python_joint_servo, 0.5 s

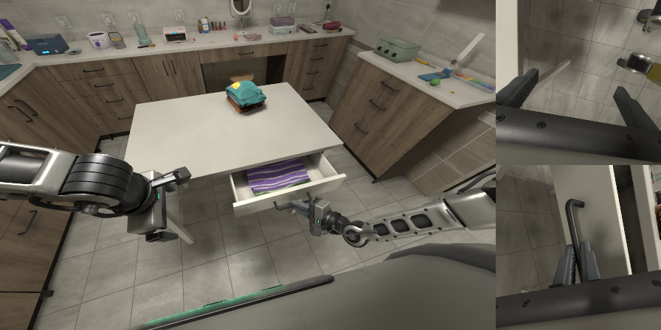R joints 38 64 -114 100 -83 -41 -112, 333 -244 763, 74 47 -48, 53 4 85, 10. L joints 106 43 -126 138 -114 61 13, 311 138 950, 18 -8 -98, -98 -5 -18, 110. Torso joints 478. Base. Head -12 52. Camera 112 -16 1344, 60 -13 -79, -21 -98 0
right.servo_j([0.671, 1.119, -1.996, 1.742, -1.457, -0.711, -1.957])
right.gripper.move(0.010)
left.servo_j([1.841, 0.748, -2.206, 2.413, -1.996, 1.073, 0.223])
left.gripper.move(0.110)
torso.move(0.478)
base.move(0.000, 0.000, 0.000)
head.move(-0.210, 0.908)

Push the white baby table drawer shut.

right.servo_j([0.786, 1.024, -1.965, 1.613, -1.415, -0.600, -1.882])
right.gripper.move(0.005)
left.servo_j([1.842, 0.749, -2.205, 2.410, -1.992, 1.072, 0.219])
head.move(-0.208, 0.909)
